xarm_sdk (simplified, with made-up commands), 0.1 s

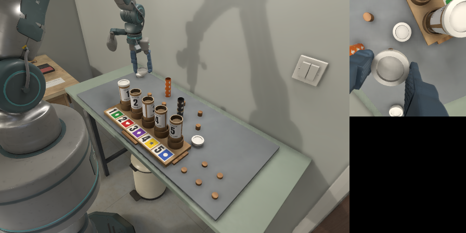R 449 335 183, 0 0 -100, -90 44 0, 50. Base. Camera 191 -571 667, 35 69 -63, 90 -43 3
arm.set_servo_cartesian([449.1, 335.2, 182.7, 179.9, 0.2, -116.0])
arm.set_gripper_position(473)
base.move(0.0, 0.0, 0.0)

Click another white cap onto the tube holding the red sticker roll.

arm.set_servo_cartesian([419.9, 288.2, 194.5, 179.8, -0.4, -116.0])
arm.set_gripper_position(381)
base.move(-0.1, 0.2, 0.0)
